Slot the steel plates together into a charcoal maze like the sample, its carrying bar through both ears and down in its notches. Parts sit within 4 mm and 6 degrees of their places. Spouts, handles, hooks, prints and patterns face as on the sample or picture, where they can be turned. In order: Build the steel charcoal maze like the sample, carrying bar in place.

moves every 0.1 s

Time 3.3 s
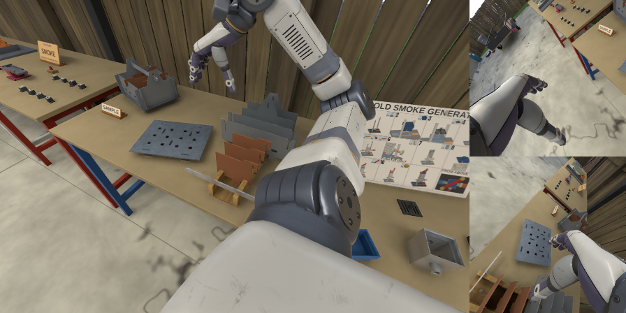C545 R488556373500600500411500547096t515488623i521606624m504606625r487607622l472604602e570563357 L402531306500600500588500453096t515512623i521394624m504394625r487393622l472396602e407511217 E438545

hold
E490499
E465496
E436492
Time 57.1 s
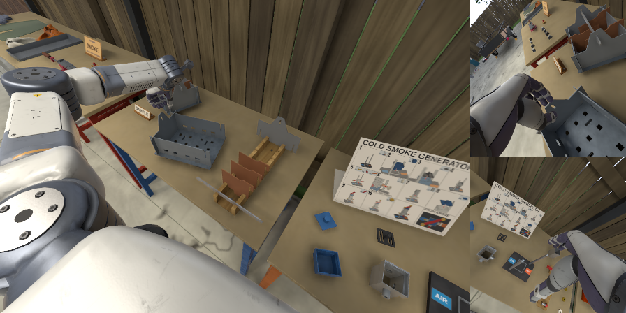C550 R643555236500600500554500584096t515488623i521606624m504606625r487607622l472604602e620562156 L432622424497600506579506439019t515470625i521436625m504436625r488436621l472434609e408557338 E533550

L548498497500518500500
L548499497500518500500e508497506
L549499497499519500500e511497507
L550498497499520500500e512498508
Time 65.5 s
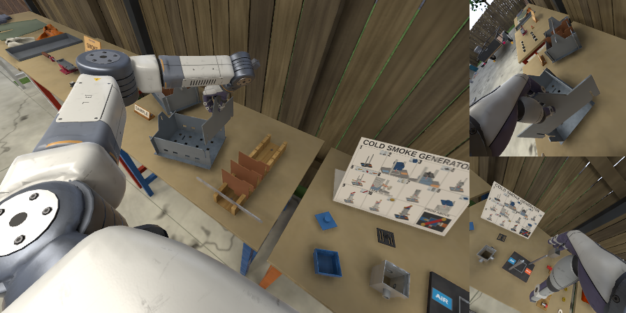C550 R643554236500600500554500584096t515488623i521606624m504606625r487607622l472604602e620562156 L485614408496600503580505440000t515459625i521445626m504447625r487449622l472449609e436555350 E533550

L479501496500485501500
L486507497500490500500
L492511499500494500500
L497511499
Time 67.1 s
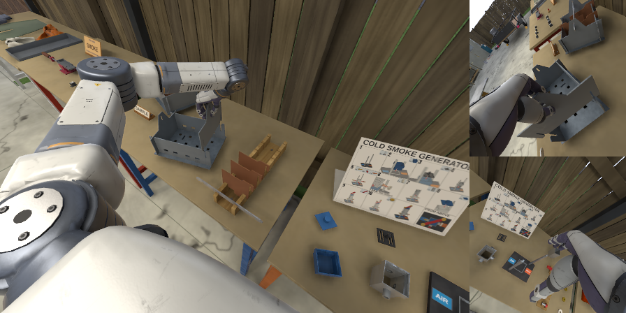C550 R643554236500600500554500584096t515488623i521606624m504606625r487607622l472604602e620562156 L478620406495600503589506455000t515459625i521445626m504447625r487449622l472449609e434558350 E533550

L500509498501499500500e501502500
L500514498501499500500e503503501
L500517499
L500517500
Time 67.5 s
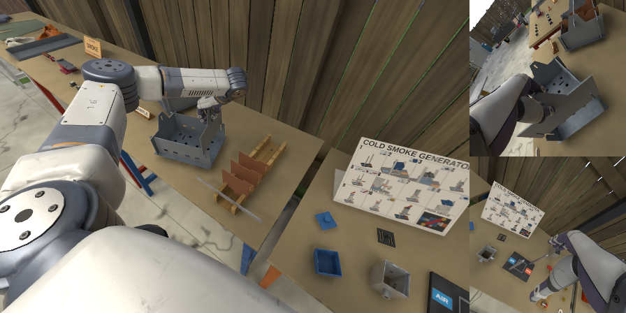C550 R643554236500600500554500584096t515488623i521606624m504606625r487607622l472604602e620562156 L478626406494600504589507456000t515459625i521445626m504447625r487449622l472449609e436559350 E533550

L500517500
L500516499
L500513499
L500510499
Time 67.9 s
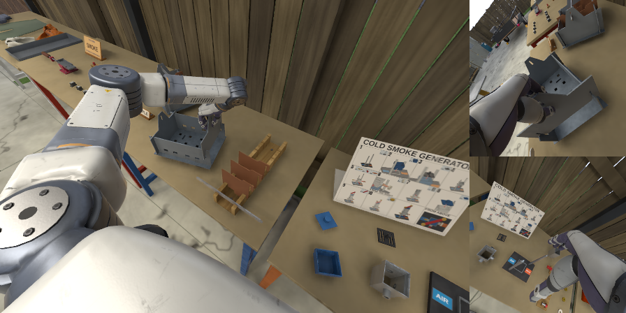C550 R643554236500600500554500584096t515488623i521606624m504606625r487607622l472604602e620562156 L478633406495600504589507456000t515459625i521446626m504447625r487449622l472449609e437563350 E533550

L501507499
L501506499
L500506499
L499504500
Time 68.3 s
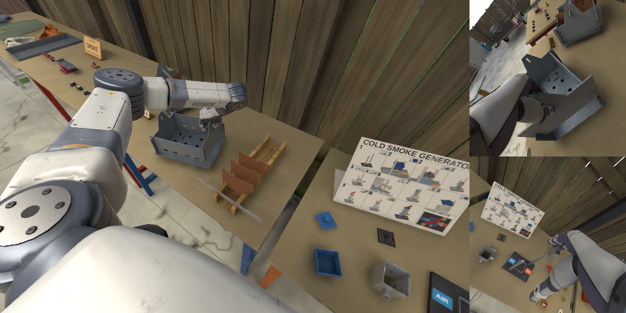C550 R643554236500600500554500584096t515488623i521606624m504606625r487607622l472604602e620562156 L478637406494600504589507456000t515459625i521446626m504447625r487449622l472449609e437565350 E533550

L500501500
hold
hold
hold
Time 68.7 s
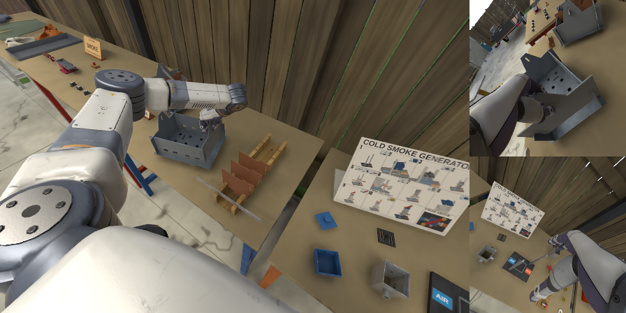C550 R643554236500600500554500584096t515488623i521606624m504606625r487607622l472604602e620562156 L478638406495600504589506456000t515459625i521446626m504447625r487449622l472449609e438565350 E533550

L500501499
L499505499
L499509499
L500511500
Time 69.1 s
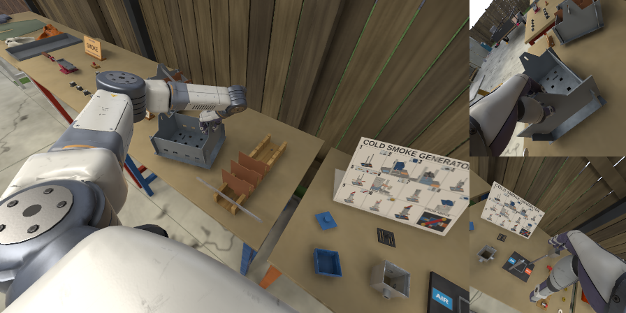C550 R643554236500600500554500584096t515488623i521606624m504606625r487607622l472604602e620562156 L478640406495600504589507456000t515459625i521446626m504447625r487449622l472449609e438566350 E533550

L501511499
L501509499
L500507499
L500506499
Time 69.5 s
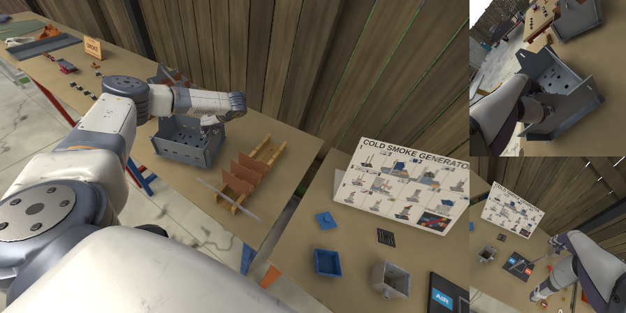C550 R643554236500600500554500584096t515488623i521606624m504606625r487607622l472604602e620562156 L478645406494600504589507456000t515459625i521446626m504447625r487449622l472449609e439569350 E533550

L500504500
L500502500e501497500
hold
hold
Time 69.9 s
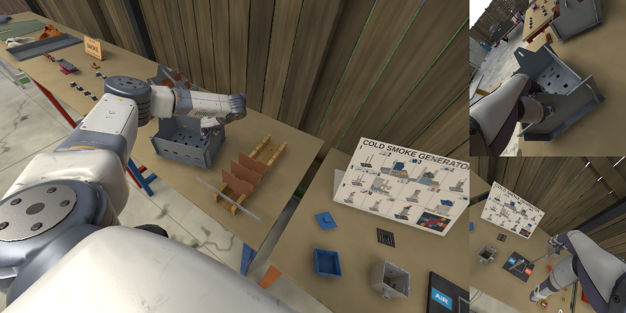C550 R643555236500600500554500584096t515488623i521606624m504606625r487607622l472604602e620562156 L478647406495600504589507456000t515459625i521446626m504447625r487449622l472449609e440569351 E533550

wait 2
L500502500t500491497i499507498m500501500r500501500
L500503500t501500500i500501500m500501500r500501500
Lt500502500i500498500m500498500r500498500l500498500
L500502500t500504500i500496500m500495500r500495500l500495500
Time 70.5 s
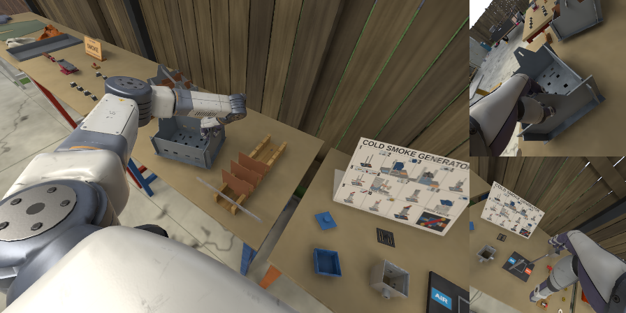C550 R643555236500600500554500584096t515488623i521606624m504606625r487607622l472604602e620562156 L478647406495600504589507456001t516461625i521445626m504447625r487449622l472449609e440569351 E533550

L500498500t499510499i500489499m500489500r500488500l500487500
L500491500m500492500r501492499
L500481500t500506500i500495500r500492500l500493500
L500474499t500501500r500496500l500496500
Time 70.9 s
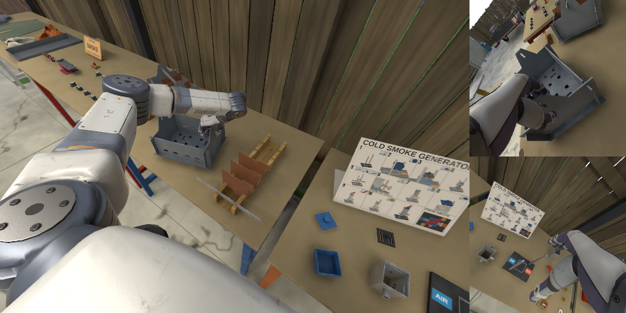C550 R643555236500600500554500584096t515488623i521606624m504606625r487607622l472604602e620562156 L478644406494600504589507456019t515470624i521435626m504437625r488439621l473437609e439568350 E533550

L500468499i500502500
L500464500l500498500
L500465499500501500500
L502470497500503500500e492485499
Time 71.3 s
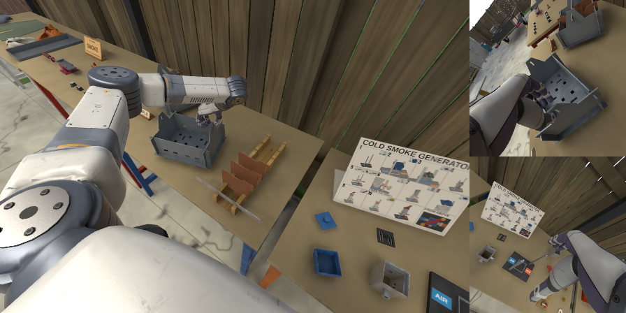C550 R643555236500600500554500584096t515488623i521606624m504606625r487607622l472604602e620562156 L478630406495600504589506455018t515470624i521437626m504437625r487436621l473434609e435562350 E533550

L505480494500508500500e493488499
L508489490500512500500e489492497
L510499486500515500500e490498497
L511504485500518500500e490499497
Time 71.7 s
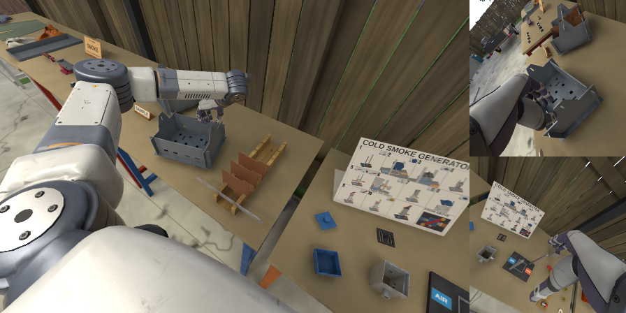C550 R643555236500600500554500584096t515488623i521606624m504606625r487607622l472604602e620562156 L481624402495600505581507442018t515470624i521437626m504437625r487436621l473434609e432559350 E533550

L512507484500519500500
L512507483500520500500
L513507483499520500500
L513507483499520500500
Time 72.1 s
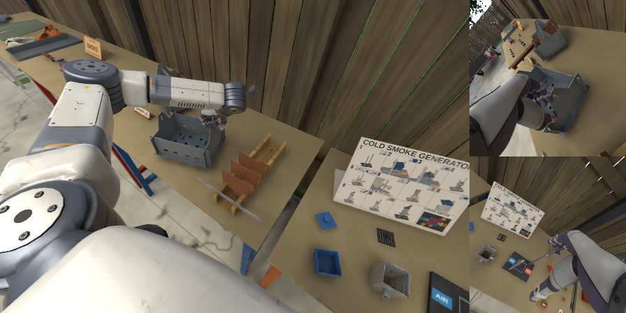C550 R643554236500600500554500584096t515488623i521606624m504606625r487607622l472604602e620562156 L487627395497600506562507421018t515470624i521437626m504437625r487436621l473434609e427559348 E533550

L512507483500519500500
L512507483500519500500
L512507483500519500500
L512507484499520500500e491499496
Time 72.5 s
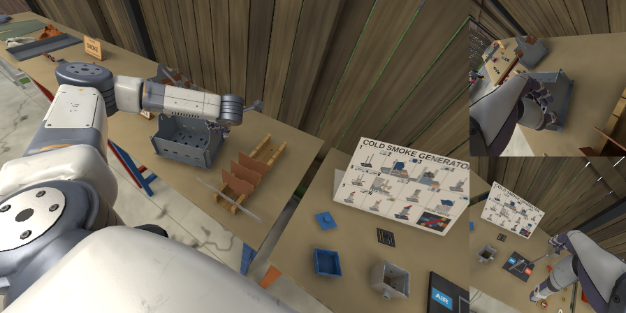C550 R643554236500600500554500584096t515488623i521606624m504606625r487607622l472604602e620562156 L492630388498600506537507408018t515470624i521437626m504437625r487436621l473434609e424560346 E533550

L512507484499519500500e493498497
L512506484500518499500e494499497
L512506484500519499500
L512506484500519500500
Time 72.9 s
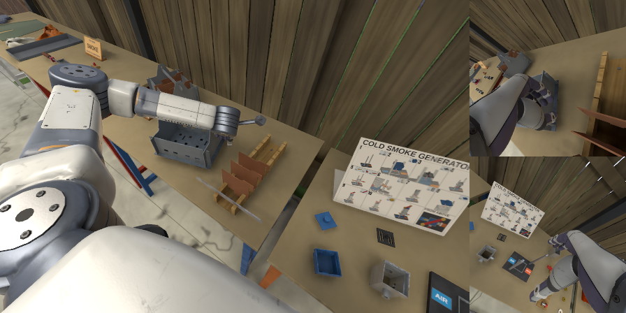C550 R643555236500600500554500584096t515488623i521606624m504606625r487607622l472604602e620562156 L497633381500600506510506401018t515470624i521437626m504437625r487436621l473434609e421560345 E533550

L512507484500519500500
L512507483500519500500
L512507483500520500500
L512507484500520500500
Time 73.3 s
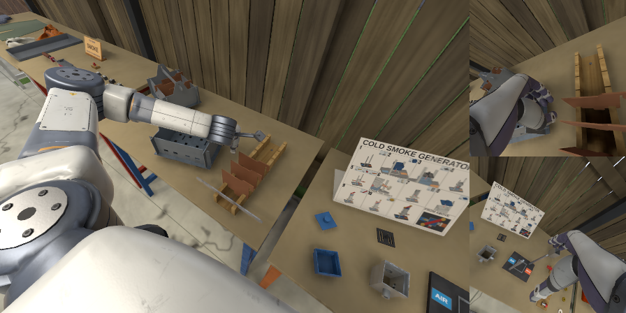C550 R643555236500600500554500584096t515488623i521606624m504606625r487607622l472604602e620562156 L502636375501600506483506402018t515470624i521437626m504437625r487436621l473434609e418561344 E533550

L513507483499520500500
L513507483499519500500e497499499
L512507484500519500500e499497500
L512507484500519500500
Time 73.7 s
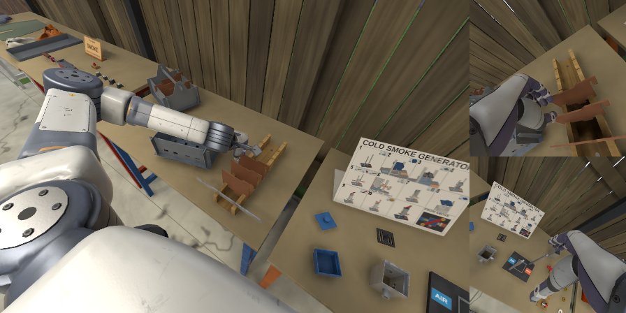C550 R643555236500600500554500584096t515488623i521606624m504606625r487607622l472604602e620562156 L507639368502600505456506410018t515470624i521437626m504437625r487436621l473434609e418561343 E533550

L511511485500518500500
L510514487500515500500
L506520491500511500500
L504523494500507500500
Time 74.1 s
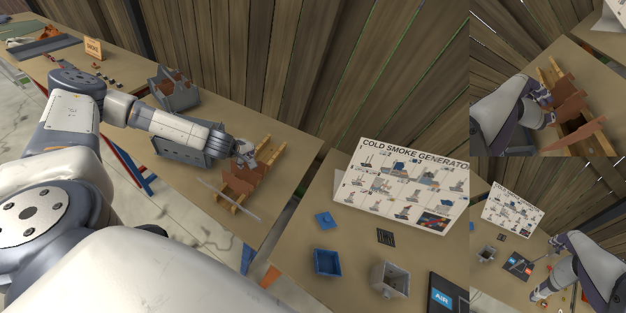C550 R643554236500600500554500584096t515488623i521606624m504606625r487607622l472604602e620562156 L511644362503600505437505422018t515470624i521437626m504437625r487436621l473434609e419562344 E533550

L502523498
L501520500
L500514501
L500508500
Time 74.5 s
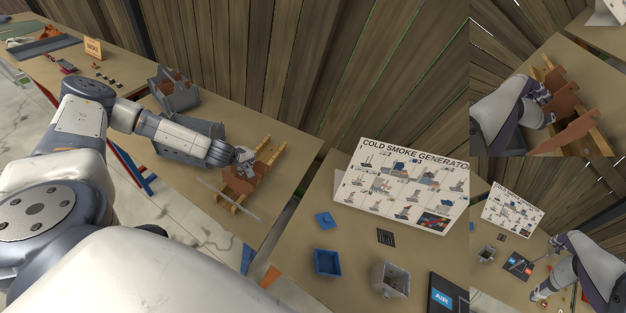C550 R643555236500600500554500584096t515488623i521606624m504606625r487607622l472604602e620562156 L512653362503600505435505424018t515470624i521437626m504437625r487436621l473434609e421566344 E533550

hold
L500501500
hold
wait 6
L499501501t500495500i500506500m500505500r500505500l500505500
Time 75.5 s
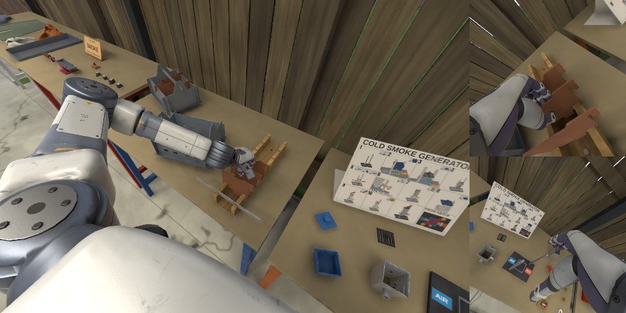C550 R643555236500600500554500584096t515488623i521606624m504606625r487607622l472604602e620562156 L512653362503600505435505424018t515470624i521437626m504437625r487436621l473434609e421567344 E533550

hold
Lt500495500i500506500m500505500r500505500l500505500
Lt500495500i500506500m500505500r500505500l500505500
Lt500496500i500506500m500505500r500505500l500505500
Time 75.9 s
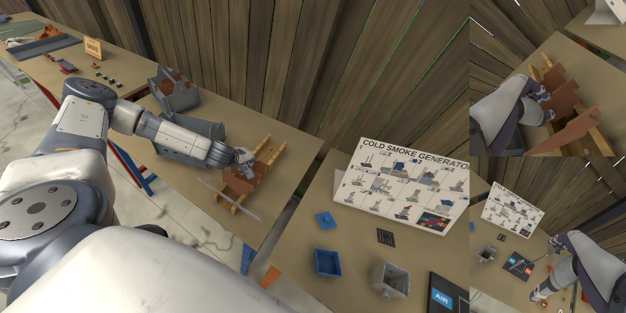C550 R643555236500600500554500584096t515488623i521606624m504606625r487607622l472604602e620562156 L512654362503600505435505424004t515463624i521445626m504444626r487443622l473441609e421567344 E533550

Lt500495500i500506500m500505500r500505500l500505500
Lt500498500i500503499r500506500l500506500
Lt500493498i499505498m500501499r500507500l500506500
L500501500t501487495i499508497m500502498
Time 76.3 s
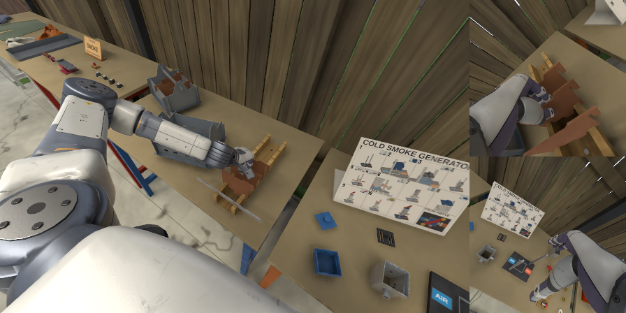C550 R643555236500600500554500584096t515488623i521606624m504606625r487607622l472604602e620562156 L512654362503600505435505424000t515462625i521447626m504447625r487450622l472449609e421567344 E533550

Lt502482493i499510496m500503498r501503499
Lr501504498l500501500
L500501500i499511496m500504499l500502500
Lt502483493
hold
Lm501502498
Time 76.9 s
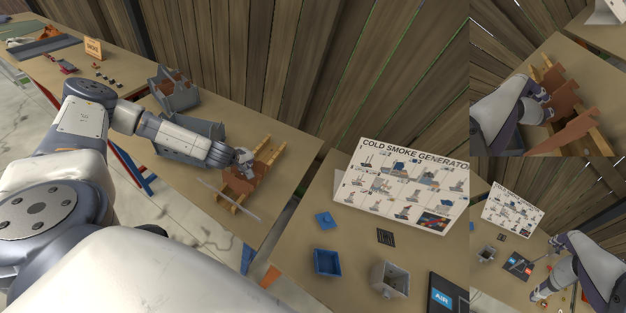C550 R643555236500600500554500584096t515488623i521606624m504606625r487607622l472604602e620562156 L512654362503600505435505424000t515461624i522448626m504449625r487450622l472451610e421567344 E533550

L500501500
hold
L500499500
L500496500
L500488500e498492500
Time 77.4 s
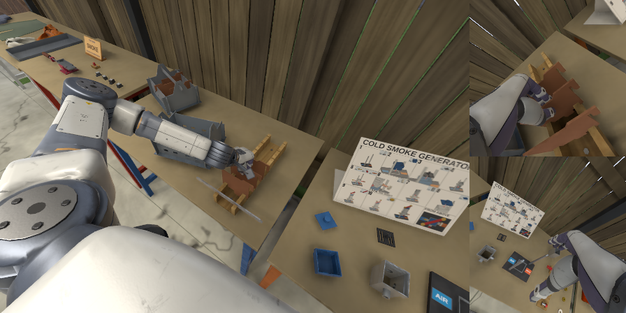C550 R643555236500600500554500584096t515488623i521606624m504606625r487607622l472604602e620562156 L512654362503600504435505424000t516461624i522448626m505448624r487450622l472451610e421567344 E533550

L501478500e494488499
L499470501500499499500e492483498
L496464503500497500500t501482493m500502500l501501499e488483496
L490462509500493500500e485485493
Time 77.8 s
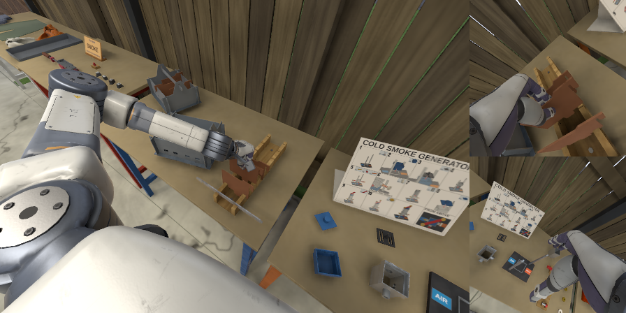C550 R643555236500600500554500584096t515488623i521606624m504606625r487607622l472604602e620562156 L511643363503600505437506423000t516461624i522448626m505448624r487451622l473451609e418561343 E533550

L484462514500489500500e484486491
L479464518500485500500
L475465520500483500500
L473465523500481500500
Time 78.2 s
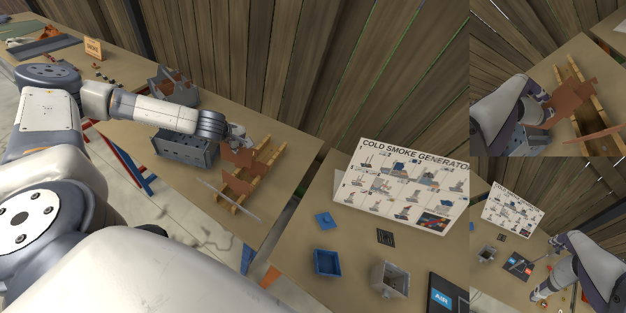C550 R643555236500600500554500584096t515488623i521606624m504606625r487607622l472604602e620562156 L503628369503600505453506412000t516461624i522448626m505448625r487451622l473452609e410556339 E533550

L473466523500481500500
L473468524500481500500
L473472523500481501500
L473476524500481501500
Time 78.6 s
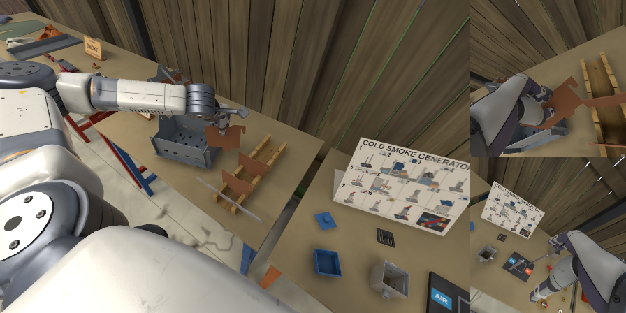C550 R643555236500600500554500584096t515488623i521606624m504606625r487607622l472604602e620562156 L491615379501600505479505402000t516461624i522448626m505448625r487451622l473452609e405554335 E533550

L473480523500481501500
L473482523501481500500
L473484523501481500500e497495497
L473485524500481500500e499494499
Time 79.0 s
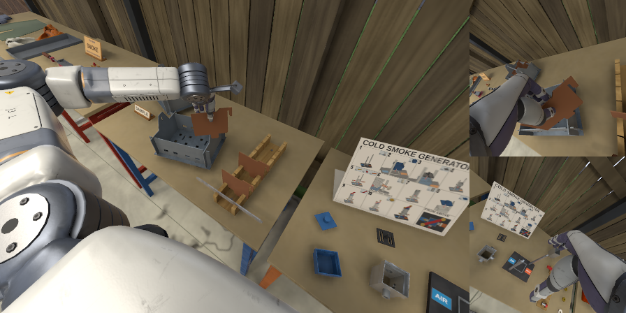C550 R643555236500600500554500584096t515488623i521606624m504606625r487607622l472604602e620562156 L480608389500600506506506400000t516461624i522448626m505448625r487451622l473452609e403552333 E533550

L473488523500481501500e501497501
L472493523500481501500e503499502
L473497523500481501500e502498502
L473499523500481500500e505498504
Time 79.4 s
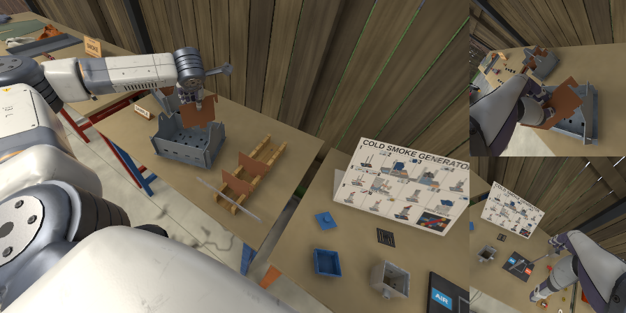C550 R643555236500600500554500584096t515488623i521606624m504606625r487607622l472604602e620562156 L468605399498600505533505406000t516461624i522448626m505448625r487451622l473452609e403551334 E533550

L473500523500481501500e506499505
L473502523501481501500e508499506
L473505523501481501500
L473508523500481500500
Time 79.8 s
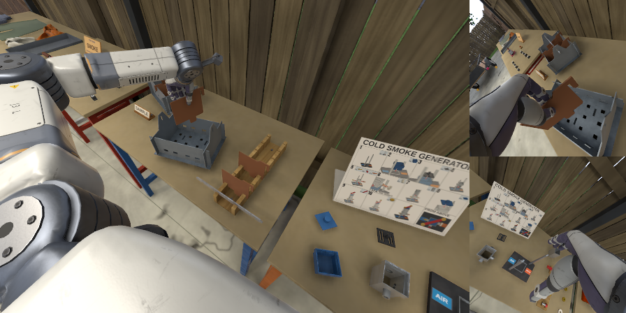C550 R643555236500600500554500584096t515488623i521606624m504606625r487607622l472604602e620562156 L457606408496600504557506418000t516461624i522448626m505448625r487451622l473452609e406550336 E533550

L472513523500481500500
L472516524500481500500t500482493i498512495m499501499l500499500
L473518523500481501500
L474519522501482501500
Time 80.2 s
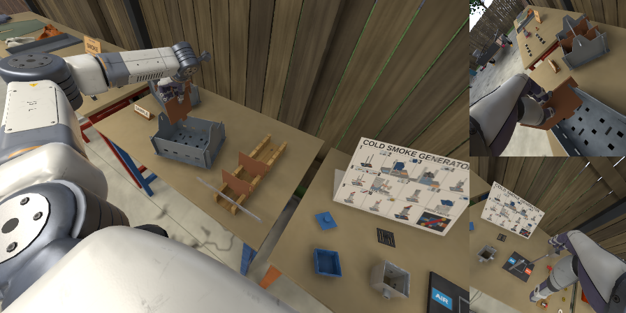C550 R643554236500600500554500584096t515488623i521606624m504606625r487607622l472604602e620562156 L445613418495600502578505437000t515461624i520447626m504448625r487451622l473451609e412552340 E533550

L477522520501484501500
L481526516500487500500e517507510
L487532511500491500500e516508508
L493535506501495500500e514512508
